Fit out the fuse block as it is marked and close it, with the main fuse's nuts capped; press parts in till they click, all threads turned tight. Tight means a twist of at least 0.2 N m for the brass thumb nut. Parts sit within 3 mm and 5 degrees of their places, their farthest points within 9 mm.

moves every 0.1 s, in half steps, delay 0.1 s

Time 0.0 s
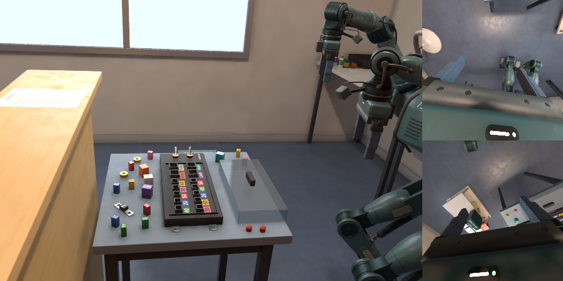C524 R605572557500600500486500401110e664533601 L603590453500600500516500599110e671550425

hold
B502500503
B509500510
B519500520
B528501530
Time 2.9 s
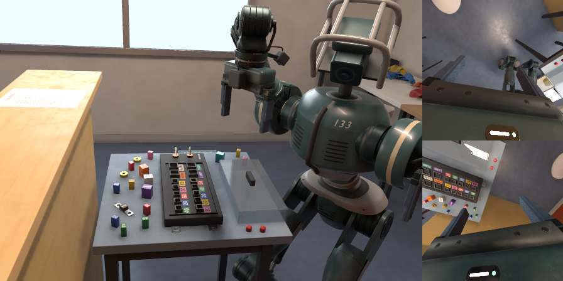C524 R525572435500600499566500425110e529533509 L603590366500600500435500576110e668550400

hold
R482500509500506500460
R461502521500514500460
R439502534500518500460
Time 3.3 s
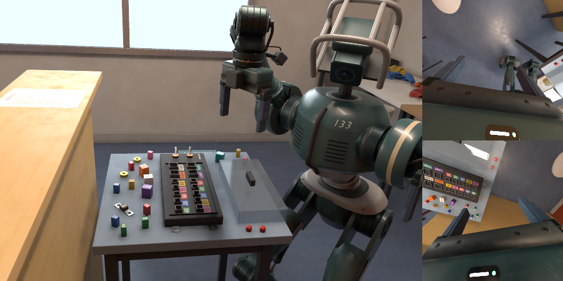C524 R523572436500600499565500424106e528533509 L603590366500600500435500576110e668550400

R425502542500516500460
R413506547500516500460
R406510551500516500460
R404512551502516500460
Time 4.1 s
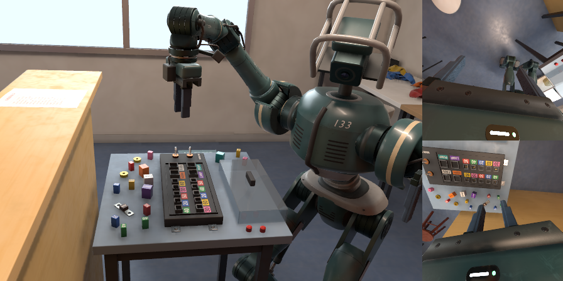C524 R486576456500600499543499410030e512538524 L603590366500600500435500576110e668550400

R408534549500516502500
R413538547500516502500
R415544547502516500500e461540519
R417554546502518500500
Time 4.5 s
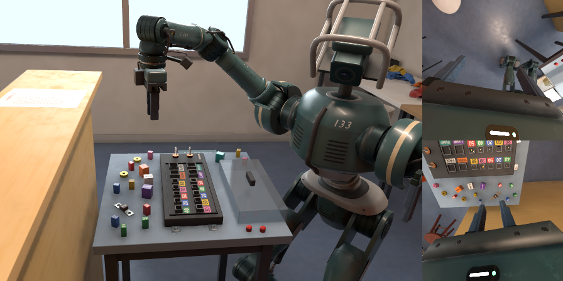C524 R466583466500600499532499405030e504545530 L603590366500600500435500576110e668550400

R421562542500518500500
R427568540500516502500e465548517
R431574538500516502500e468550515
R439584532500516500500e472550515
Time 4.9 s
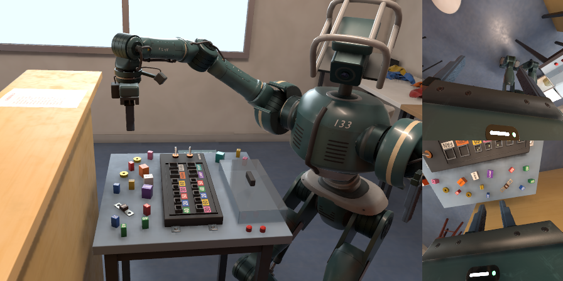C524 R450597475500600500520500402030e496554533 L603590366500600500435500576110e668550400

R449590528500516500500e472550515
R469596525500516500500e475548527
R485600524500516502500e477550537
R489604518500518502500
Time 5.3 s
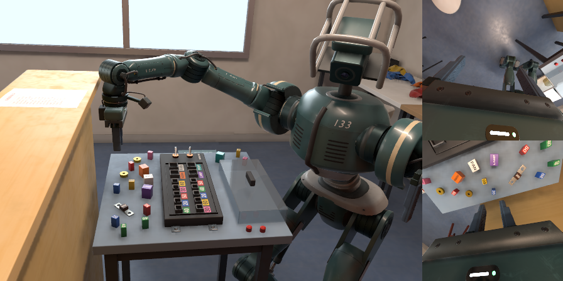C524 R441616481501600500508500400030e490565537 L603590366500600500435500576110e668550400

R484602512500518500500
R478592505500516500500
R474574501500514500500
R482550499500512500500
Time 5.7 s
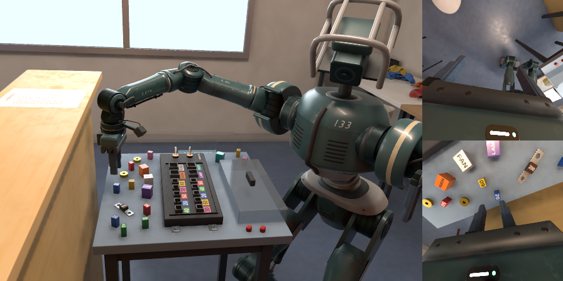C524 R437637483500600500496500400030e487575540 L603590366500600500435500576110e668550400

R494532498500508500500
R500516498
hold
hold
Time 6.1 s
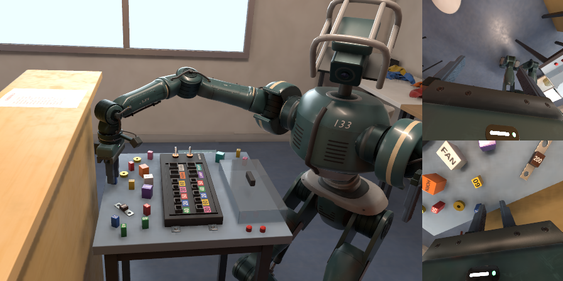C524 R435643483500600500491500400030e486579538 L603590366500600500435500576110e668550400

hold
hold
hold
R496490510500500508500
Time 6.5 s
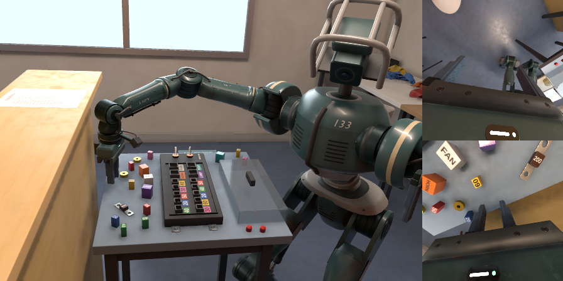C524 R435643483500600500491500400030e486579538 L603590366500600500435500576110e668550400

R491482522502500514500
R487482542501498518500e502494556
R484492556501498518500
R484498558499498518500
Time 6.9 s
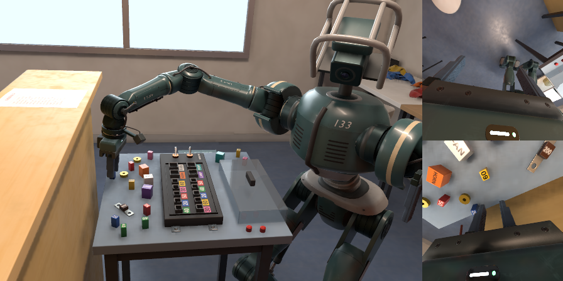C524 R433640489490600501492500400030e486577545 L603590366500600500435500576110e668550400

R487502550502500516500
R491506534502500512500
R493508520500500508500
hold
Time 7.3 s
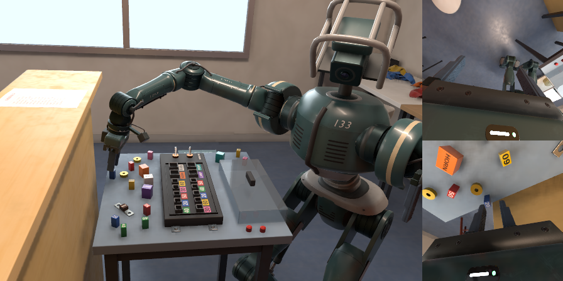C524 R431640498480598501492500400030e488577556 L603590366500600500435500576110e668550400

R500502502
hold
hold
R498506508502504500503
R496512514502508500500
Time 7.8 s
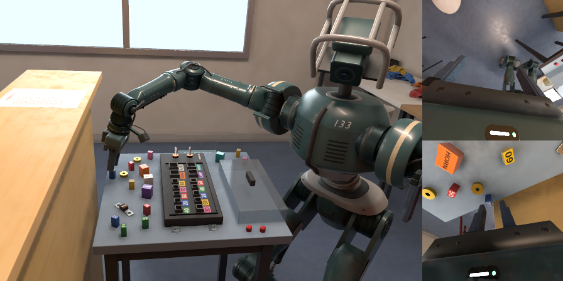C524 R430641499479598501492499400030e488578558 L603590366500600500435500576110e668550400

R498520512502508500500
R500526504
R500524500
R500518500
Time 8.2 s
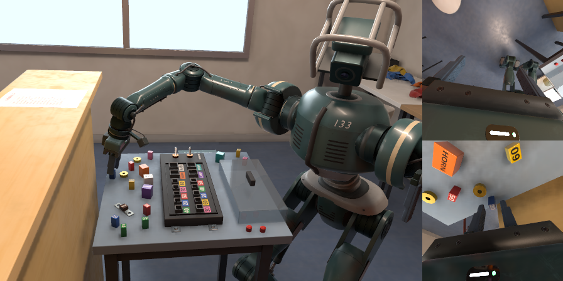C524 R430645501479598503488500401033e488579558 L603590366500600500435500576110e668550400

R500510500
R500504500
hold
R500500500498500500467
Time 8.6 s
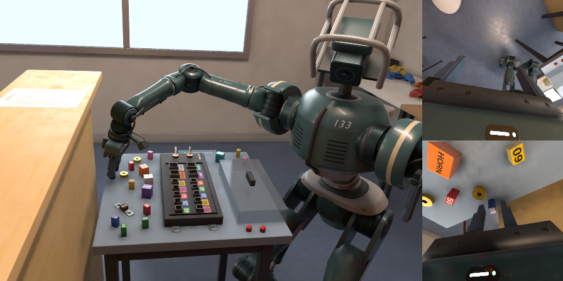C524 R430647501479598503488500401033e488580558 L603590366500600500435500576110e668550400

hold
hold
R500500498
hold
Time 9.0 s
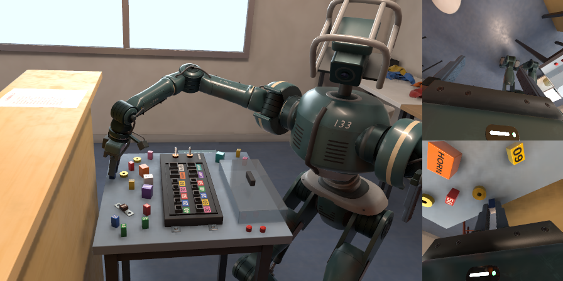C524 R430647501479598502488500401013e488580558 L603590366500600500435500576110e668550400

hold
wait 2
R500490500500504500500
R500482500500510500500
R500476500500522500500
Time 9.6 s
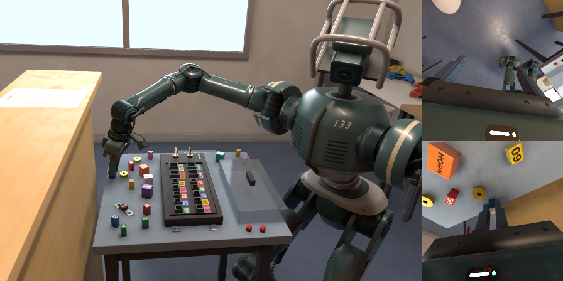C524 R430646501479598502486499401012e488580558 L603590366500600500435500576110e668550400

R502478502502534500500
R504478500502540500500
R506478498500542500500
R508476496500542500500
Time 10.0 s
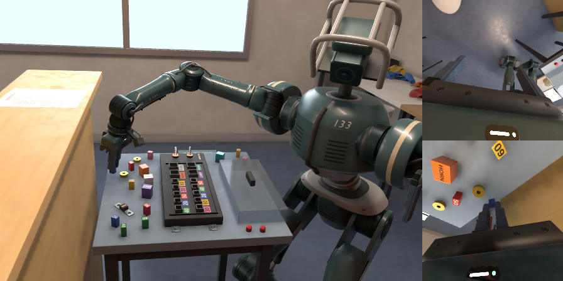C524 R431642501481598508463500407012e488578556 L603590366500600500435500576110e668550400

R510478496500540500500
R514480492500540500500
R514482492500540500500
R516482490500540500500
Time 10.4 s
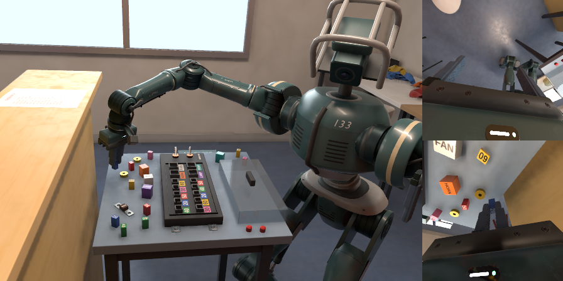C524 R433637500484598513437500423012e488576553 L603590366500600500435500576110e668550400

R516484490500540500500
R518484489500540500500
R518486489500540500500
R518488489502540500500
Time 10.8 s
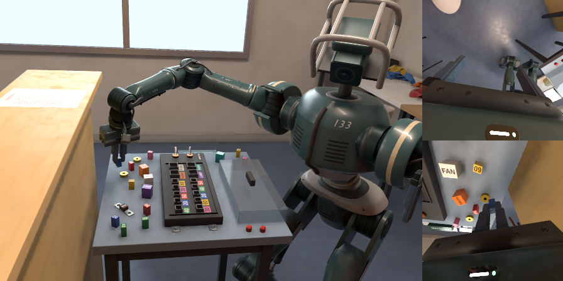C524 R437634498489598517417500444012e488574549 L603590366500600500435500576110e668550400

R520490489500540500500
R520490487500540500500
R520490487500540500500
R520492487500540500500e502488484
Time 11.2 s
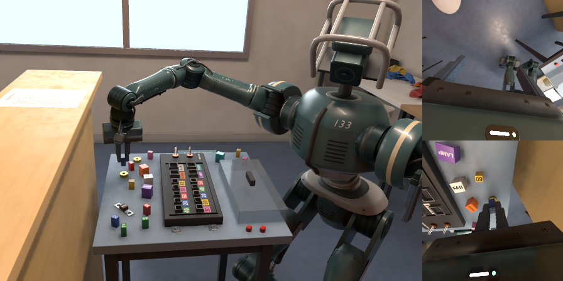C524 R440632495493598520406500467012e488573546 L603590366500600500435500576110e668550400

R522492487500540500500
R522492487500540500500
R522494487500542500500
R520496485500540500500
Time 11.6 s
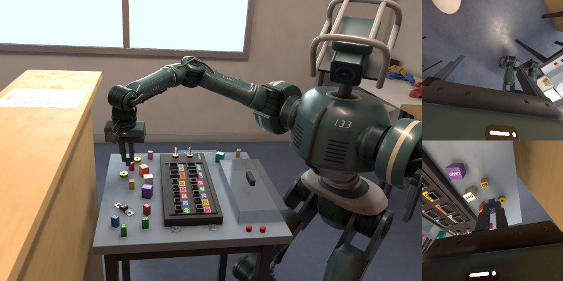C524 R446630492500598521400500500012e488571543 L603590366500600500435500576110e668550400

R522496485500540500500
R522496485502540500500
R522494485500540500500
R522496485500540500500
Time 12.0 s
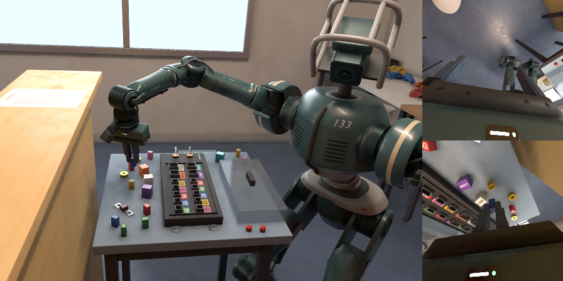C524 R450629489506598520403500526012e488570541 L603590366500600500435500576110e668550400

R522496487500540500500
R522496485500540500500
R520496485500540500500
R523498483500540500500e504490496
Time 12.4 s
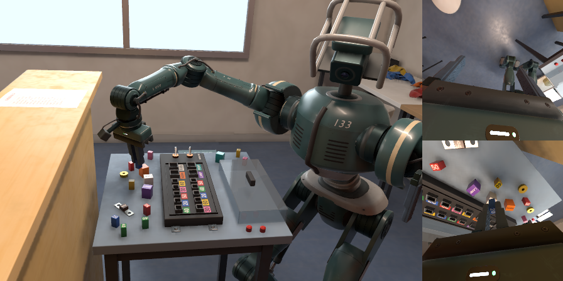C524 R455628486512598517417500556012e488570540 L603590366500600500435500576110e668550400

R520498485500538500500
R512498490500524502500
hold
hold
